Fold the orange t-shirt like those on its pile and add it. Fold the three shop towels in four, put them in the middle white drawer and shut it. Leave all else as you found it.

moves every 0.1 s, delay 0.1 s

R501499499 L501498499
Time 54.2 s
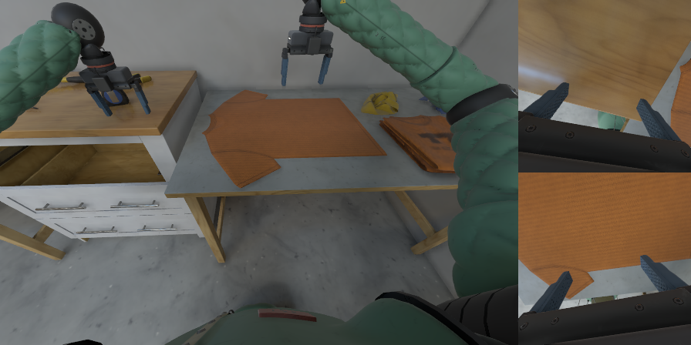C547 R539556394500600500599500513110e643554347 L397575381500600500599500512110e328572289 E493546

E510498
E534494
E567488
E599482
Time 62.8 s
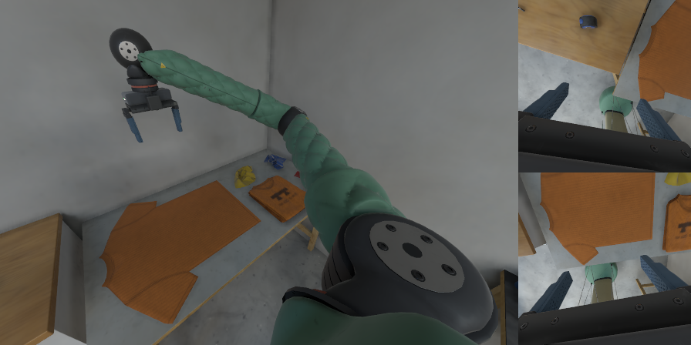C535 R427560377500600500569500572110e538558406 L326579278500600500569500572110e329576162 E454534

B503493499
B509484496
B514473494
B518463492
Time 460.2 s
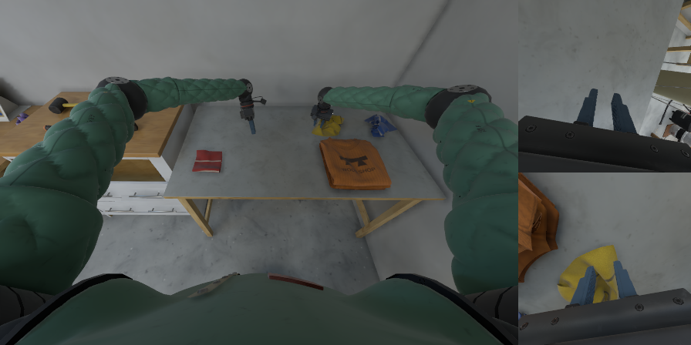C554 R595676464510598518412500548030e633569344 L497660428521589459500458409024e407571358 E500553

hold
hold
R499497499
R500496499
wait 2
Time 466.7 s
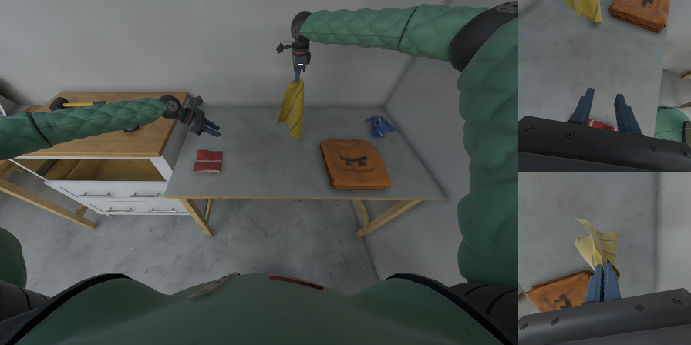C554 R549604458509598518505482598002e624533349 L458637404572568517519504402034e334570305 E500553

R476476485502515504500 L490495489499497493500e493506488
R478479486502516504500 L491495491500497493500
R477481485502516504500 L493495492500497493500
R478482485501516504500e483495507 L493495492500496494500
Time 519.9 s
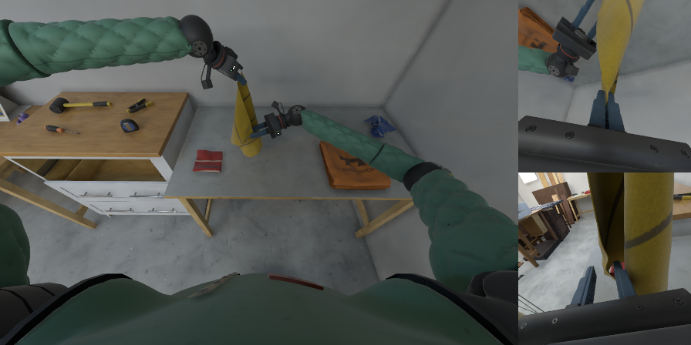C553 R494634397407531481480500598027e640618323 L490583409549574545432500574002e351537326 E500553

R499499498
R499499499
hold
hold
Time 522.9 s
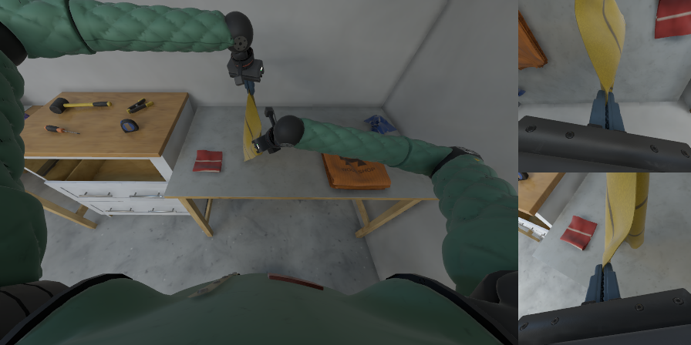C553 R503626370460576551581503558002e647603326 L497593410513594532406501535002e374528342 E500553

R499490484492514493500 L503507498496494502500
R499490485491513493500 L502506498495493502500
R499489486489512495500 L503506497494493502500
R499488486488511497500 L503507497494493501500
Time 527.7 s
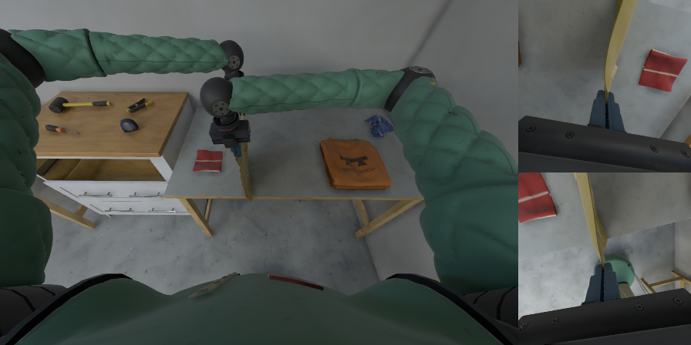C554 R486615348511599508599489499002e605564358 L486615406511599505401511501002e372539342 E500553

R478511499500500497500e472502507 L478510499500500497500
R479512499500500497500 L479512498500500497500
R481512499501500497500 L480513499500499497500
R482512499501500498500 L482511500500500497500
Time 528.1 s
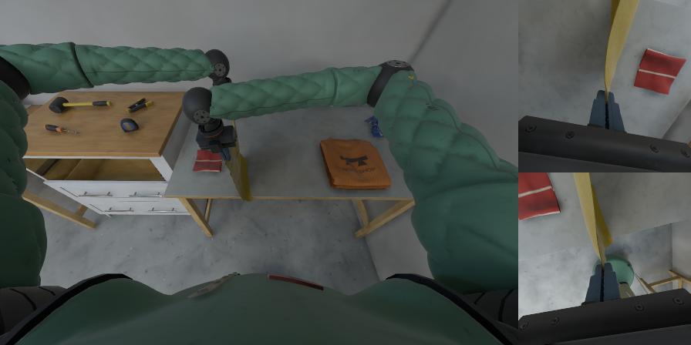C554 R476621348516598508599484499002e593562362 L476621406516599505401516501002e364544337 E500553

R483514498 L484514499
R484515499 L485515498
R484517499 L485517499e496509497
R485517499 L485518499e496509497
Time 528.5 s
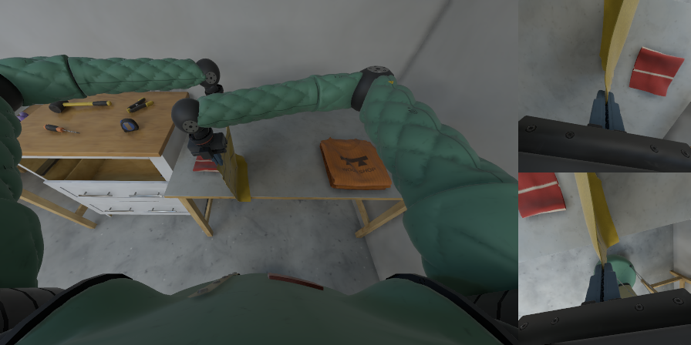C554 R468628348517598509599483499002e584566363 L469628406518598505402518501002e358549332 E500553

R486518498 L486517499
R487518499 L487518499
R488519499 L488519498
R490517499e488511499 L490517499
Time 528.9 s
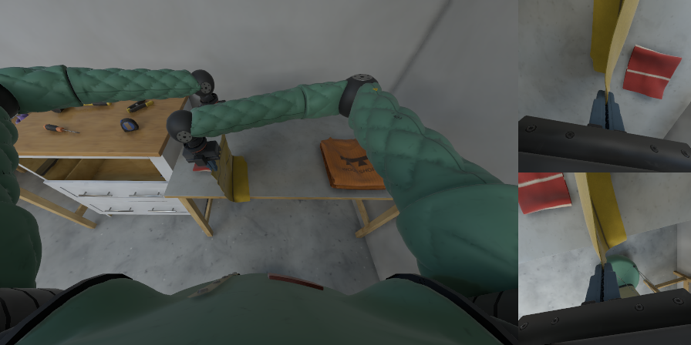C554 R462636348517598509599483499002e577571363 L462636406518598505402518501002e355552330 E500553

R492517498500500501500e492510499 L491517499501499501500
R492516499500500502500 L492516499501499502500
R492516499500500503500 L492516499500500503500
R493517499 L493516499500500503500
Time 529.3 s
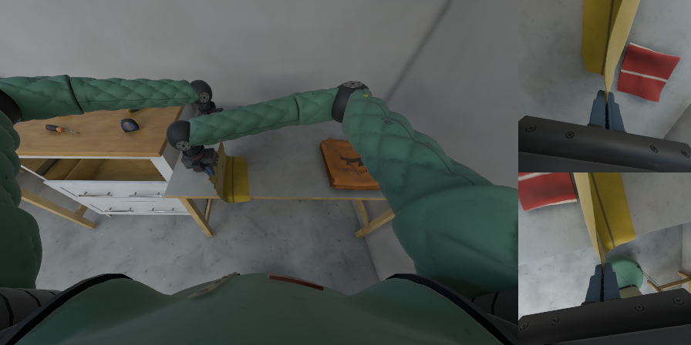C554 R458645348515598508599485499002e573575363 L458645406516599506401516501002e353555328 E500553

R494517499500500502500 L494517499500500502500
R494516499501500503500 L494516499500500502500
R495516499501500503500 L495515499500500502500
R496515498500500502500 L497514498500500502500e507507506
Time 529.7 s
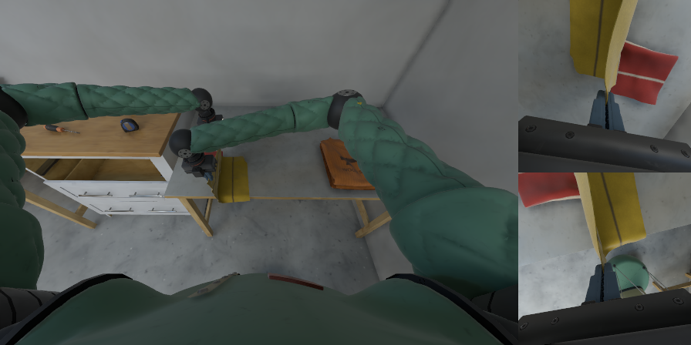C554 R455653348512599509599488499002e572581362 L455653406512599505401512501002e354559328 E500553

R499508498 L499508498
L500502499501500501500
hold
hold
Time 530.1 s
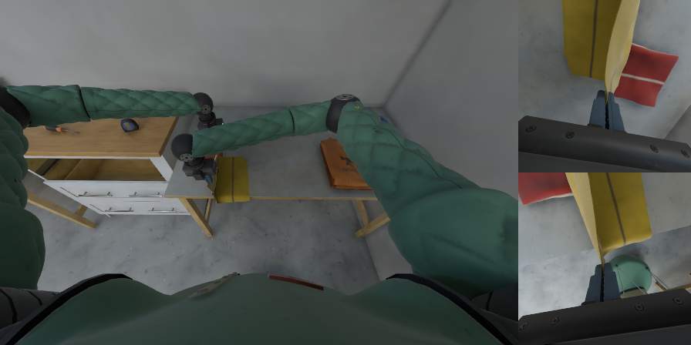C554 R454656348511599509599489500002e571584361 L454656406510599506401510501002e354559329 E500553

L501498499
hold
R501498500 L502498499
hold
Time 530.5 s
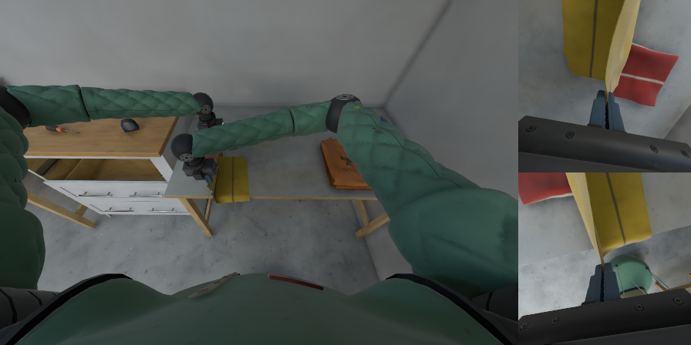C554 R454656348511599509599489500002e571584361 L454656406510599506401510501002e354559329 E500553

R502498499 L502498499
hold
hold
L501498499
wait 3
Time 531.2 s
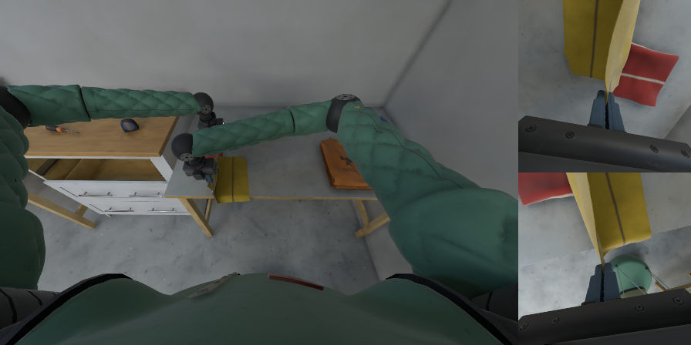C554 R454656348511599509599489500002e571584361 L454656407510599506401510501002e354559329 E500553

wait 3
R509481499500500501500 L510481499
R518463499e519480503 L518463499500500501500
R523456499500500501500 L523455499500500502500
R523460498500500501500 L524459499
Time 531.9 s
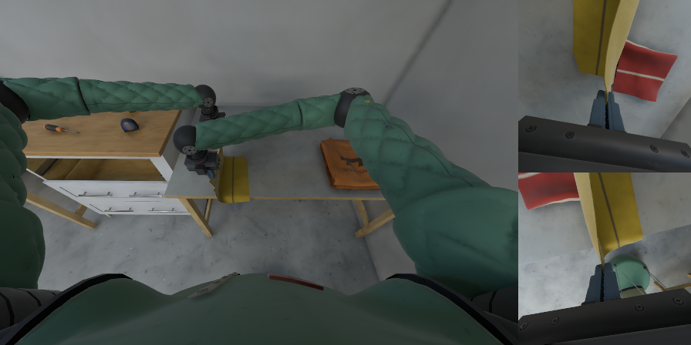C554 R459646348509599509600491500002e577580362 L459646406510599506400510501002e356556330 E500553

R523463498 L523463500499500501500
R523465499500500501500 L523465501499500501500e518484514
R523468499 L524467501500500501500
R525469499500501501500e527484497 L525468500500500502500
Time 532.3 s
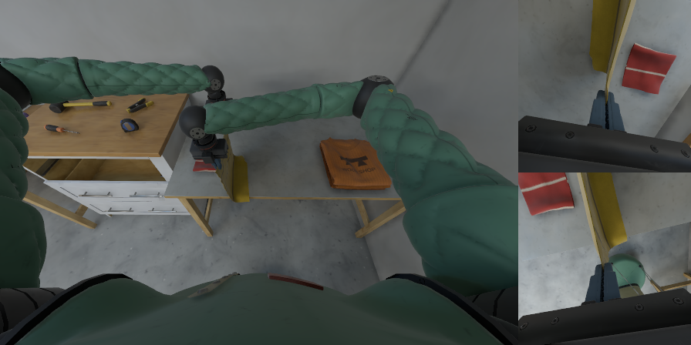C554 R468630348507599509600493500002e586571362 L469631407508600505400508501002e361549335 E500553

R526472498500501501500e529485496 L527472500500500502500
R528472498500500502500 L529472501500500502500
R530474499500500502500 L530473502500500502500
R531474499499500502500 L530474503500499502500
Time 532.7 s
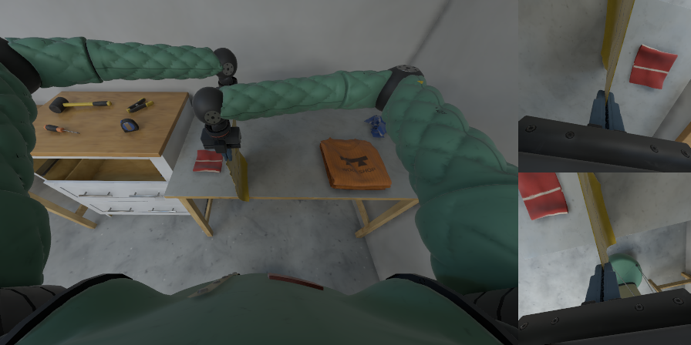C554 R480619348505599509600495499002e599564360 L480619408505600505400505501002e369542340 E500553

R530477498499500502500 L530477503501500503500e530491517
R530480498500500502500 L530479503501500503500e533488517
R529484498500500502500 L529483502
R527488497499500502500 L527487501500500502500
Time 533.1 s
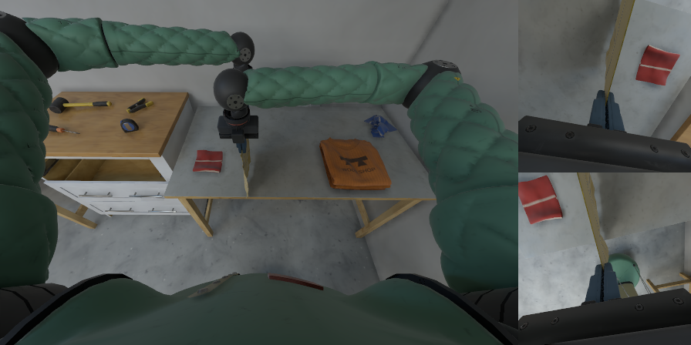C554 R492610348501600510600499499002e614559355 L492610409501600505400501501002e380535347 E500553

R525491497 L525490501
R523494497 L523493501
R521495497 L522494501
R520496497e522499488 L521495501e524500510
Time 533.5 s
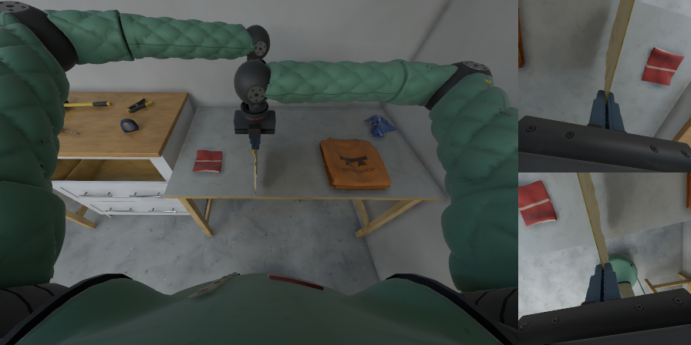C554 R503606349500600509600500499002e626558350 L503606409500600504400500501002e389534351 E500553

R520496497 L520496500
R519497496 L519496500
R518498496 L518497500
R515498497 L515498501
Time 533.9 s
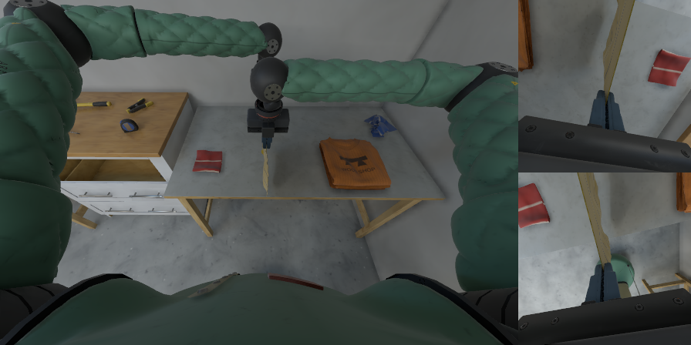C554 R512605348500600509600500499002e635557345 L512605409500600504400500501002e397532354 E500553

R508499498 L508498501
hold
L497499501
hold
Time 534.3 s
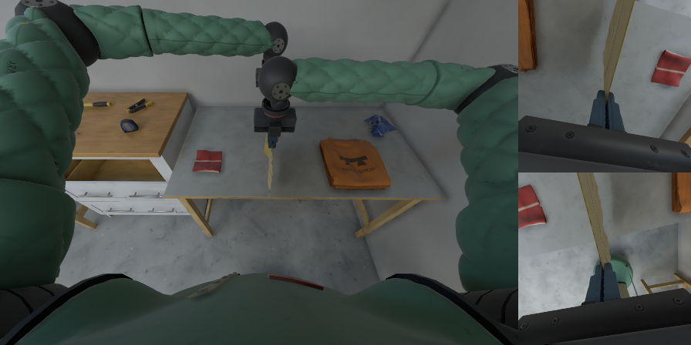C554 R515605348500600509600500499002e639557342 L515605409500600505400500501002e400532355 E500553

L498499501
hold
hold
hold
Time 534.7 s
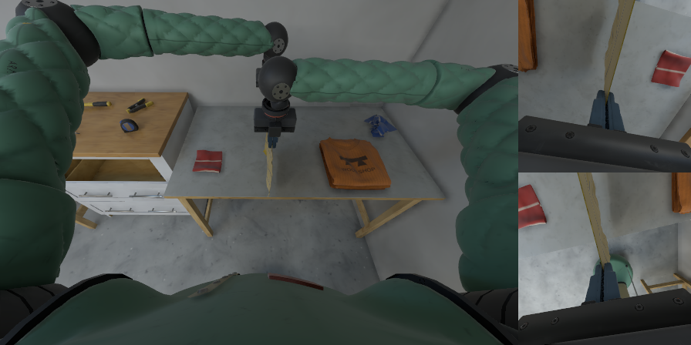C554 R515605348500600509600500499002e640557342 L515605409500600504400500501002e401533355 E500553

hold
R498500497
hold
hold
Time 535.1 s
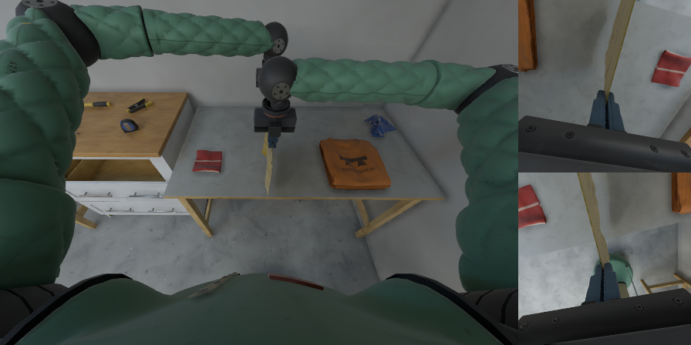C554 R515605348500600509600500499002e639557342 L515605409500600504400500501002e400533355 E500553

hold
hold
hold
hold
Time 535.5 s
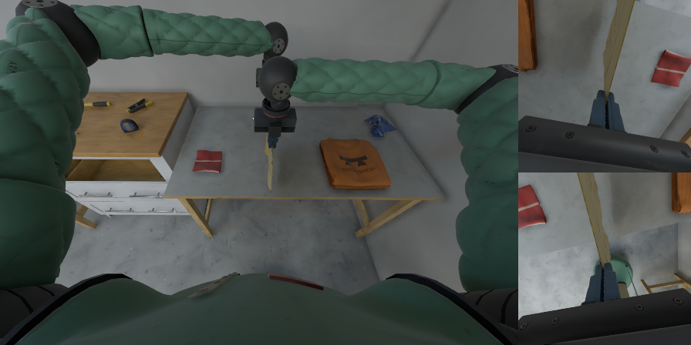C554 R515605348500600509600500499002e640557342 L515605409500600504400500501002e400533355 E500553

hold
hold
hold
hold
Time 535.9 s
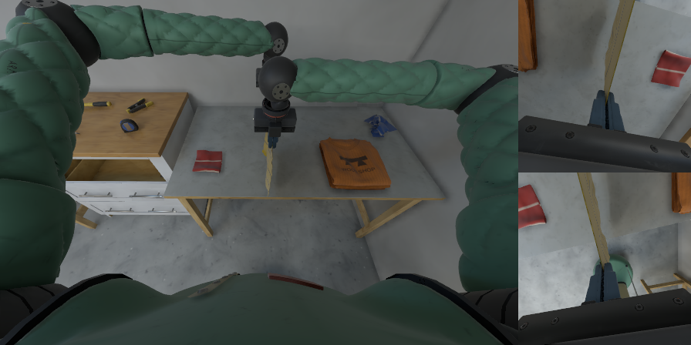C554 R515605348500600509600500499002e640557342 L515605409500600504400500501002e400533355 E500553

R476500498 L476499501e487503496
R454500498 L454499501e467503488
R443500499 L442499502e461505485
R446500499 L446500501
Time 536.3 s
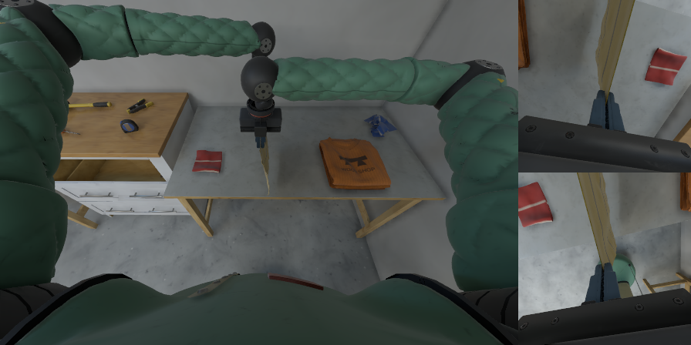C554 R503605349500600509600500499002e628557348 L503605409500600505400500501002e391532352 E500553

R452499498 L452499501
R457500498 L458499500
R462500498e461502513 L463499501e476505487
R465500498 L465500501e479504488
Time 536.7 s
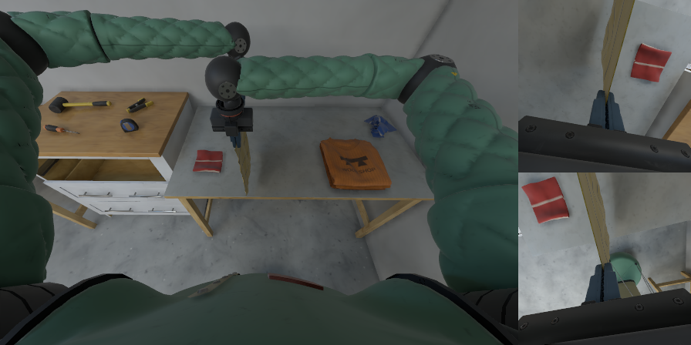C554 R485605349501600509600499499002e611557357 L485605409500600505400500501002e378534345 E500553

R469499499 L469499500e483505490
R471500499 L470500500
R475501499 L475500501
R480501498 L481500500
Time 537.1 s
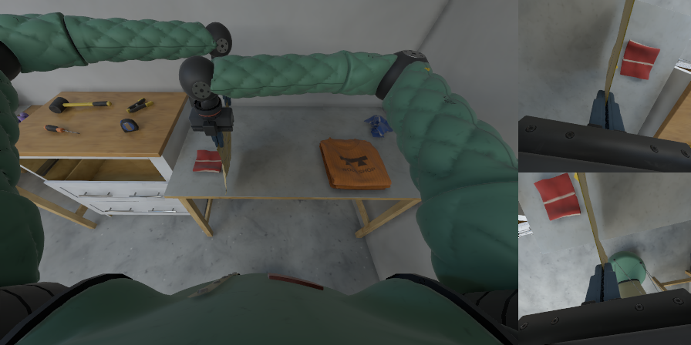C554 R471605350501600509600500499002e596556361 L472605410500600505400500501002e368534338 E500553

R486500498 L486500500
R491500498 L491500500
R496501498 L496501500
R498502498 L498501499
